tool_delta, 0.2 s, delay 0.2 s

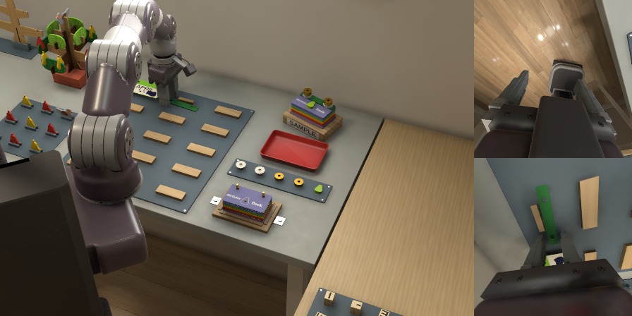R -217 1223 1540, -1 100 1, -46 1 -89, 32. L -814 1135 1231, 0 100 0, 94 0 35, 94. Base. Camera 1235, -2 69 73, 100 3 0

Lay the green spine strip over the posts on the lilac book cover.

R500500499500500500479 L500500500500500500500 B500500500
